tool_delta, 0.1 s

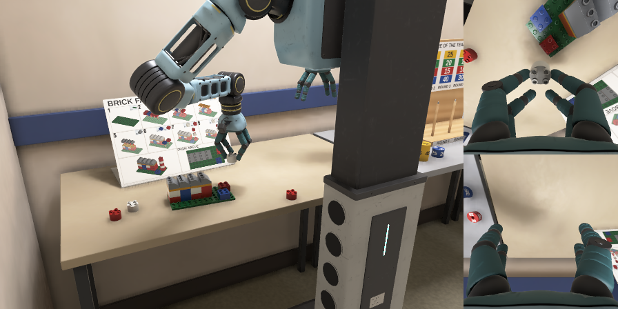R 293 254 1276, 0 100 0, -91 0 -42, 112, tips 19 -66 131, 19 66 131, -19 66 131, -19 -66 131. L 0 392 1067, 4 100 8, -93 1 36, 27, tips 18 21 131, 19 -23 131, -19 -16 129, -19 15 129. Base. Camera 510, -1 35 94, 100 2 0

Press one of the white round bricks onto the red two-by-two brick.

R500500500 L515502511504500552485t500495499i500507498m500500500r500500500 B500500500
